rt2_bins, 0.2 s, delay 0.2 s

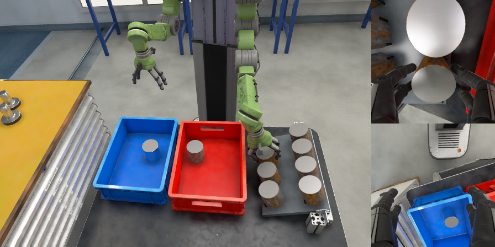R 345 -181 1007, 0 0 -100, 0 100 0, 126, tips 18 -74 147, 18 74 147, -18 74 147, -18 -74 147. L 465 409 848, -10 33 -94, 26 -90 -35, 63, tips 19 40 146, 18 -39 147, -18 -41 147, -18 43 147. Base. Camera 1189 455 1798, -60 -34 -73, -40 91 -10

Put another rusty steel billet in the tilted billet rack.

0 128 128 128 128 128 128 0 128 128 128 128 128 128 128 128 128 128 128 128 128 128 128 128 128 128 103 128 128 128 128 128 128 128 129 128 128 128 128 128 128 128
